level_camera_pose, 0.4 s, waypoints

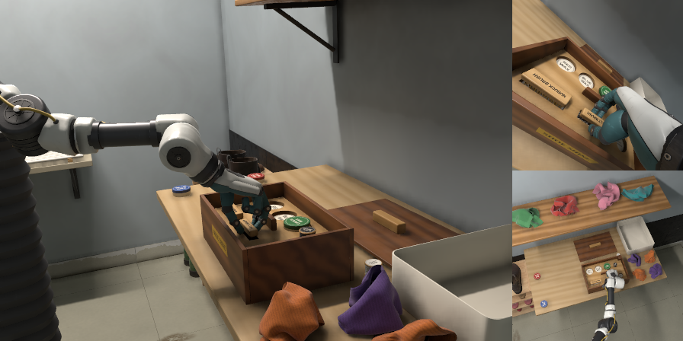R -39 387 959, 11 99 2, 92 -11 37, 18, tips 15 29 124, 23 63 126, 6 62 126, -11 43 56, -22 42 51. Base. Camera 476, -2 27 96, 100 6 0
R490597490511599502592489537018t500500500i500500500m500500500r500500500l500500500 B500500500

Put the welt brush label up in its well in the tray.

R490596490511599502592489537025t500495500i500503500m500502500
